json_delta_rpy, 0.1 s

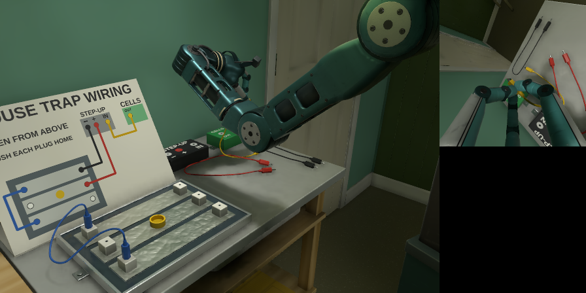R 599 -64 195, 15 -63 -77, -17 75 -64, 0, tips 0 0 145, 10 6 151, -10 6 151. Camera -305 535 510, 80 -46 -40, -50 -87 0

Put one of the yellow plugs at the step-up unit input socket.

{"arm": {"position": {"x": -7.5, "y": 6.3, "z": 24.9}, "grip": 0.11}}
